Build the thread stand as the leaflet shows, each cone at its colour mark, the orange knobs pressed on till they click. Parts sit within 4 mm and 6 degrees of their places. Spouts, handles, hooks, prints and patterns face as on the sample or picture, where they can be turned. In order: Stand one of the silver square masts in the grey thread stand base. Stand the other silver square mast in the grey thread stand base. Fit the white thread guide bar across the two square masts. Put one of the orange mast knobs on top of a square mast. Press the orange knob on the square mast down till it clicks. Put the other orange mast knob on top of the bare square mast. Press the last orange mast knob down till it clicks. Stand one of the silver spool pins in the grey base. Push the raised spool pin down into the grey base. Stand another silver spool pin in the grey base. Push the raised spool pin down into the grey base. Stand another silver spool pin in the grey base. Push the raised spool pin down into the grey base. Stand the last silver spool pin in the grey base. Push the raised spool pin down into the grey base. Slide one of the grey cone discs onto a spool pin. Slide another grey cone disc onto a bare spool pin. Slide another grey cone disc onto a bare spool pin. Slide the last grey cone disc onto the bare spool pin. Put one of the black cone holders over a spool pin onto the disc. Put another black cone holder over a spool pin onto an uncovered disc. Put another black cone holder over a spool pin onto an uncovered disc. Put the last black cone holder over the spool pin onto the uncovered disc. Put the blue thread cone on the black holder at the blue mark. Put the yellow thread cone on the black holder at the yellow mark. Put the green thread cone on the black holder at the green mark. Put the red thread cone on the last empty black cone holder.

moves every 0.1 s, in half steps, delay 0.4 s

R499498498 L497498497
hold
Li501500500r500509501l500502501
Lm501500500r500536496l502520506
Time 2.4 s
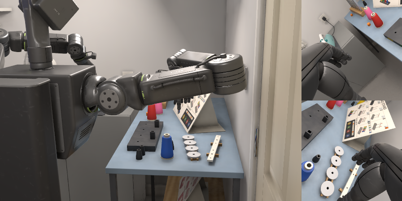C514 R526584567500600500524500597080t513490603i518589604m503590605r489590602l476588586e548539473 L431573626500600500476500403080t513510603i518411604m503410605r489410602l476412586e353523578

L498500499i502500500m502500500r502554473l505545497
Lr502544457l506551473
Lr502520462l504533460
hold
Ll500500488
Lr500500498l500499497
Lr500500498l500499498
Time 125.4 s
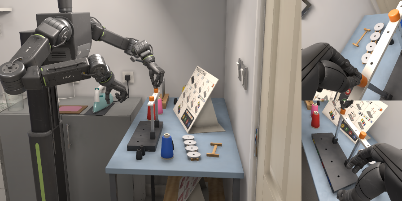C514 R460585592482594529585500553040t512513605i520565606m505566605r492534555l482533550e377551551 L503586659496600495421500561000t513464604i520460605m506460604r492464547l481465543e473550750

hold
hold
Lt502491496i499503498m500504498r500500499l500499500
Lt501498499i499500500m501501500
Lt500498499i500499500m501500500r500501502l501501502
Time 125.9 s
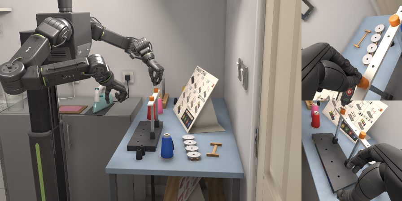C514 R460585592482594529585500553040t512513605i520565606m505566605r492534555l482533550e377551551 L502583659496600495421500561000t512463604i520460605m505460604r492464547l481465543e474549750

Lm499500500r500501501l500500501
L499492504t500500499i501497500m499497500r500500502l500500501e504488501
L499484504t500507500i502489502m500490501r500500503l501502503e510478503
L497476503t500513500i501483501m500484501r500503505l501501503e512472501
L497474503t500513500i501483501m500486500r500502506l501502505e513468504
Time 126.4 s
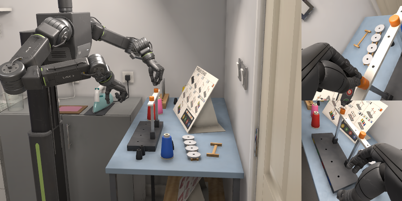C514 R460585592482594529585500553040t512513605i520565606m505566605r492534555l482533550e377551551 L502583659496600495421500561000t512465604i519460605m505459605r492465548l481465544e474549750

L497478503i500487500m500492500
Lt500504500i500495499l500501503
L498494501t501501501i499500499r500500501
hold
hold
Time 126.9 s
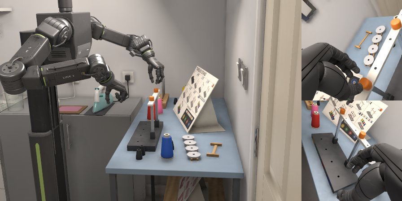C514 R460585592482594529585500553040t512513605i520565606m505566605r492534555l482533550e377551551 L503579659496600495421500561023t512478604i521443607m505443605r492467554l482467549e476544751

hold
L501498502496498501500
L506494500489494503500e492512506
L515490500479486507500e484528506
L526486503473478509500e475542510
L539484511463468513500e465554513
L554484523455460514500e453562518
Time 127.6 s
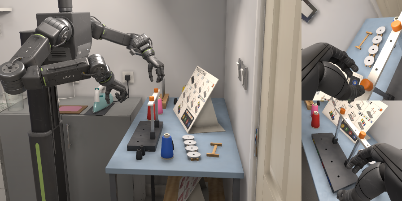C514 R460585592482594529585500553040t512513605i520565606m505566605r492534555l482533550e377551551 L503579659496600494421500561024t513479605i520442606m505442606r492467555l482468550e476544752

L566488545450450517500e440570523
L579492574445440518500e426576529
L591504608443430519500e412576534
L596516647443422519500e399574536
L593532690446414516500e385568541
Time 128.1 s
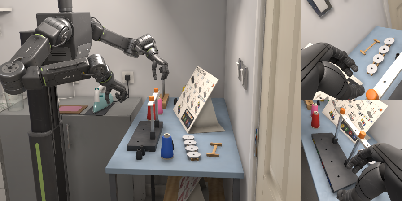C514 R460585592482594529585500553040t512513605i520565606m505566605r492534555l482533550e377551551 L510576660491595469410506543024t513479605i520442606m505442606r492467555l482468550e468555755

L581546734453408514500e374558544
L560558772458404511500e365546546
L532562804466404509500e361532547
L502560824474404503500e361518547
L470550834484406500500e364502543
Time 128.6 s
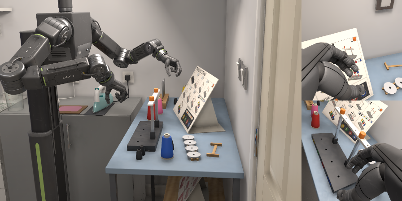C514 R460585592482594529585500553040t512513605i520565606m505566605r492534555l482533550e377551551 L529577684505574433400500492024t513479605i520442606m505442606r492467555l482468550e448569763

L440534830493410496500e368488540
L415512815500418494500e378476537
L401492790505426491500e391470534
L395474759509436490500e405466530
L397460723513446491500e419464523
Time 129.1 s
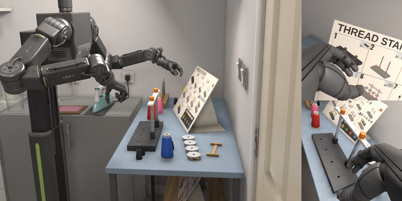C514 R460585592482594529585500553040t512513605i520565606m505566605r492534555l482533550e377551551 L534588747547560435426487434024t513479605i520442606m505442606r492467555l482468550e420571773

L406452684513456491500e435464519
L421452642513464491500e448470515
L440460604510474492500e464478511
L462472564507484496500e478486504
Le489494501
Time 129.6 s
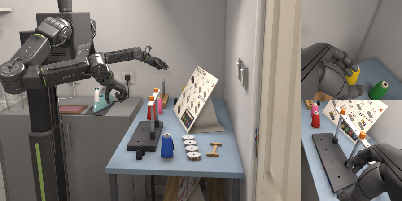C514 R460585592482594529585500553040t512513605i520565606m505566605r492534555l482533550e377551551 L514584806576558469466494406024t513479605i520442606m505442606r492467555l482468550e400564779

L492494512502496499500
hold
hold
hold
hold
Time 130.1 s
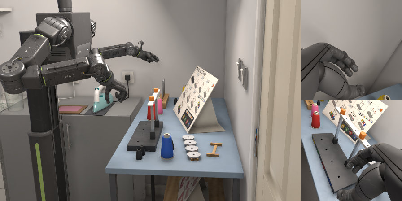C514 R460585592482594529585500553040t512513605i520565606m505566605r492534555l482533550e377551551 L506578821580556480477500403024t513479605i520442606m505442606r492467555l482468550e395561781

hold
hold
L499498496
hold
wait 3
L498510499
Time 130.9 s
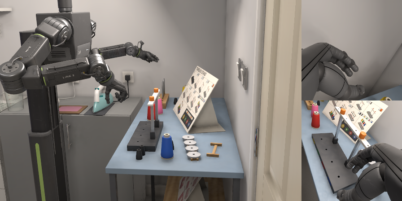C514 R460585592482594529585500553040t512513605i520565606m505566605r492534555l482533550e377551551 L506578821581556481477500403024t513479605i520442606m505442606r492467555l482468550e395561780

L496524499
L494550500
L489574501
L482598503e496526476
L474614505e494526476
L472614505e498524477
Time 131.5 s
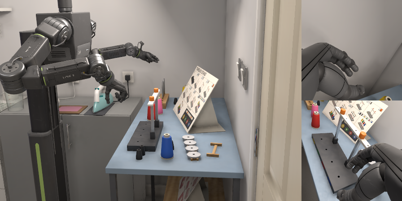C514 R460585592482594529585500553040t512513605i520565606m505566605r492534555l482533550e377551551 L506581820581556481477500403024t513479605i520442606m505442606r492467555l482468550e395562779

L477606502e506524479
L496592499
L516580494
L527560493
L525542492
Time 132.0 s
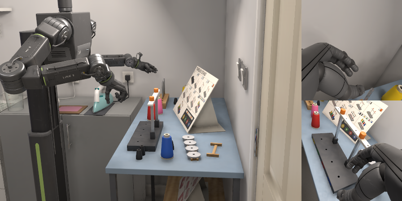C514 R460585592482594529585500553040t512513605i520565606m505566605r492534555l482533550e377551551 L503601821581556481477500403024t513479605i520442606m505442606r492467555l482468550e395568775

L516522496
hold
hold
hold
hold
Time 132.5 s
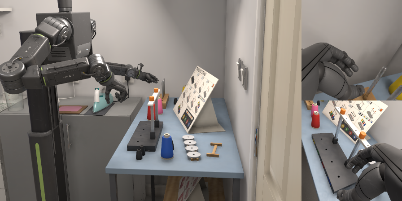C514 R460585592482594529585500553040t512513605i520565606m505566605r492534555l482533550e377551551 L506615820581556481477500403024t513479605i520442606m505442606r492467555l482468550e402572772

hold
L505502497
L514506495
L526512495499500502500
L538516492
L546518492
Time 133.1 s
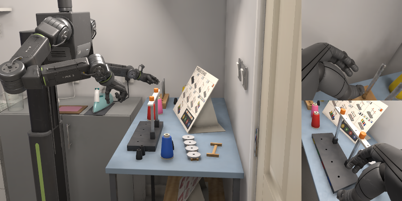C514 R460585592482594529585500553040t512513605i520565606m505566605r492534555l482533550e377551551 L507616820581556481477500403024t513479605i520442606m505442606r492467555l482468550e403572772

L544518489t500496500i500504500m500503500
L538516492500498500500t500494500i500506500m500506500
L527512493t500494500i500506500
Lt500494500i500506500m500506500
Lt500494500i500506500m500506500
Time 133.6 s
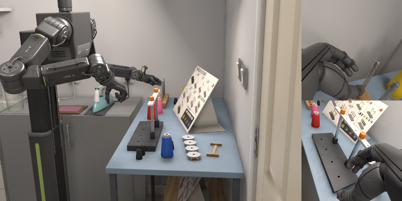C514 R460585592482594529585500553040t512513605i520565606m505566605r492534555l482533550e377551551 L513619819580557481477500403024t513479605i520443606m505442606r492467555l482468550e411574770

L500500500t500494500i500506500m500506500
Lt500494499i500507499m500506499
Lt500498499i500504499m500502499
Lt500493497m500503498r500500499
Lt501490496i499503498m500503498r500500498l501500498
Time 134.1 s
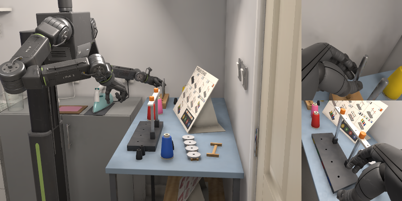C514 R460585592482594529585500553040t512513605i520565606m505566605r492534555l482533550e377551551 L518621818580557482478500402006t513470605i520452606m505451606r492467555l482468550e415576768

Lt501490497r500500497
L498498499m500504498
Li499504499r500500498l501500498
L498492499r500500498
L498482499
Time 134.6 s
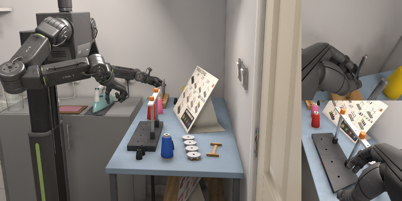C514 R460585592482594529585500553040t512513605i520565606m505566605r492534555l482533550e377551551 L518621818580557482478500402002t513469604i520454605m505453605r492467554l482468549e415576768

L498462499r500500498l500500498
L500438500498502499500
L502418494498504499500
L507400483500506500500e474476528
L517398461502510501500
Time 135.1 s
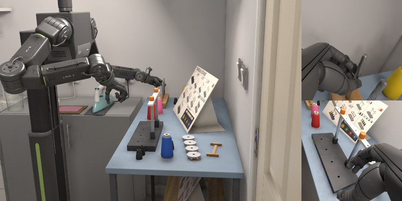C514 R460585592482594529585500553040t512513605i520565606m505566605r492534555l482533550e377551551 L518619818580557482478500402002t513469604i520454606m505453605r492467551l483468546e414575769

L527404431502514501500
L535424402502518501500
L535446379502520501500
L531464365502524501500
L524480359502526501500e501516482
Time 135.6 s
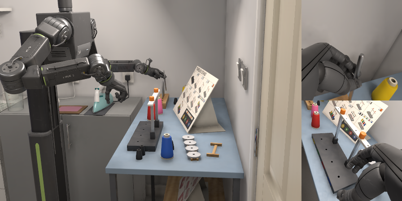C514 R460585592482594529585500553040t512513605i520565606m505566605r492534555l482533550e377551551 L520602814579557479475500403002t513468604i520454606m505453605r492467550l482468545e410572773

L515492357504528501500
L505500356504530501500
L499506354504532501500
L492512355503532503500
L490516356501532502500e493514481
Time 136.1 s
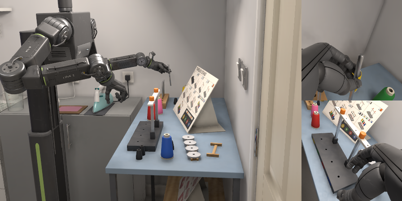C514 R460585592482594529585500553040t512513605i520565606m505566605r492534555l482533550e377551551 L526593789575558468461501408002t513468604i520454606m505453605r492467550l482468545e410576768

L486518355501532502500e495512482
L484520356504532501500
L482520356504532501500
L480520355503532503500
L480520355501530502500
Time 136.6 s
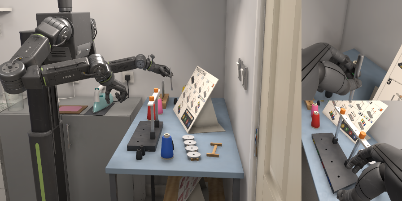C514 R460585592482594529585500553040t512513605i520565606m505566605r492534555l482533550e377551551 L526595759566561455442503418002t513468604i520454606m505453605r492467550l482468545e409579763

L480518355501528502500e508524457
L480518355502524501500e510526449
L482512362502520501500
L487508376502516501500
L490504400500512500500
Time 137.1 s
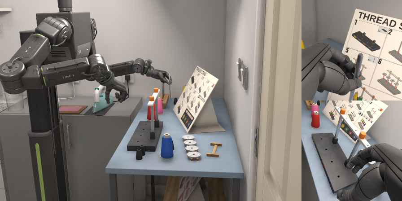C514 R460585592482594529585500553040t512513605i520565606m505566605r492534555l482533550e377551551 L522599729554563444426503432002t513468604i520454606m505453605r492467550l482468545e409584755

L494500426500510500500
L496498455
L496498478
hold
hold
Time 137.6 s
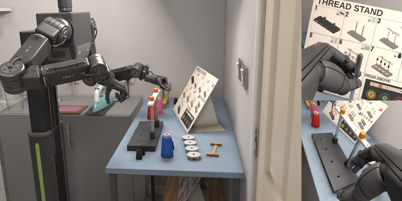C514 R460585592482594529585500553040t512513605i520565606m505566605r492534555l482533550e377551551 L520602703547564439419504442002t513468604i520454606m505453605r492467550l482468545e411589744

hold
hold
hold
L499498504
L498500506
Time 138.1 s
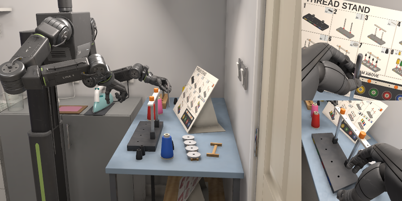C514 R460585592482594529585500553040t512513605i520565606m505566605r492534555l482533550e377551551 L519602699545564438418504444002t513468604i520454606m505453605r492467550l482468545e412590742

hold
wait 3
B497499500
B487495500
B473491500
B460487500
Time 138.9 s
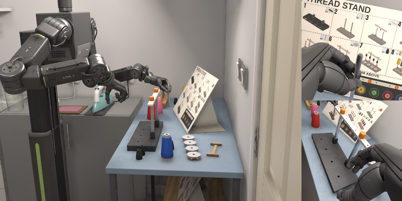C514 R460585592482594529585500553040t512513605i520565606m505566605r492534555l482533550e377551551 L519602699545564438418504444002t513468604i520454606m505453605r492467550l482468545e412589742

B451483500
B445481500
B444481500
B448482500
B456485500
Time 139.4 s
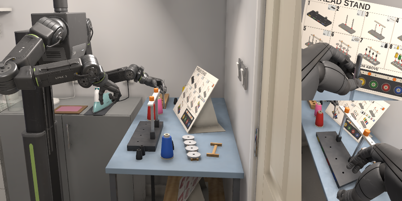C514 R447585590482594529585500553040t512513605i520565606m505566605r492534555l482533550e359551548 L506602697545564438418503444002t513468604i520454606m505453605r492467550l482468545e394589739

B467489500
B480493500
B492497500
L510504503499500502500
hold
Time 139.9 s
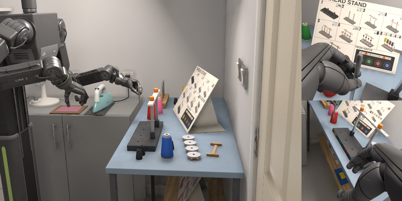C514 R415585583482594529585499553040t512513605i520565606m505566605r492534555l482533550e334551542 L475601690546564438418504443002t513468604i520454606m505453605r492467550l482468545e368589734

hold
hold
hold
hold
hold
